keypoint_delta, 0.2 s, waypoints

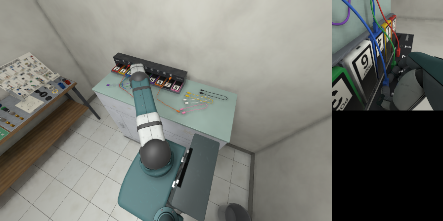R -236 708 960, 37 64 67, -87 -2 50, 4, tips 18 34 105, 19 61 109, 7 45 62. Base. Head -66 55. Camera 784, 0 82 57, 100 0 0

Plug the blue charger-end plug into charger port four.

R505500504497500502505500498t501518488i503481489m500500500 B500500500
